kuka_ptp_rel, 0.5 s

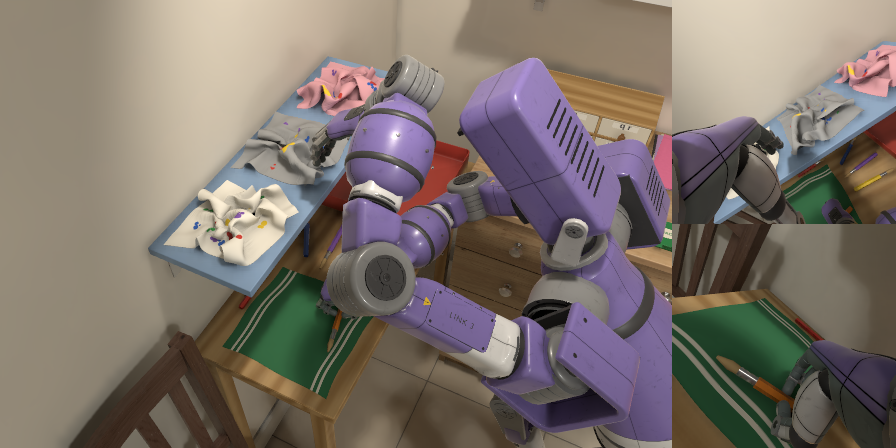R joints 87 19 -76 104 24 -83 67, 515 46 8, 1 0 -100, 98 20 1, 2, tips 18 34 106, 19 58 108, 6 43 65, -10 41 58. L joints 155 21 -74 93 -93 104 -109, 485 9 449, 0 0 -100, -100 0 0, 96, tips 15 12 123, 21 -106 124, 4 -106 125, -13 -107 122. Torso joints 343. Base. Camera 117 732 1168, 34 -59 -73, -89 -46 -4

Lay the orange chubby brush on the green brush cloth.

R: PTP_REL {A1 0.48, A2 -3.39, A3 -0.12, A4 -2.68, A5 -1.06, A6 -2.41, A7 2.64}
R: GRIP(0.0)
R: SET_middle({middle_x 0.0, middle_y 1.0, middle_z -0.5})
R: SET_ring({ring_x -1.0, ring_y 0.8, ring_z -0.8})
L: PTP_REL {A1 0.03, A2 0.09, A3 0.04, A4 0.00, A5 0.02, A6 0.02, A7 -0.07}
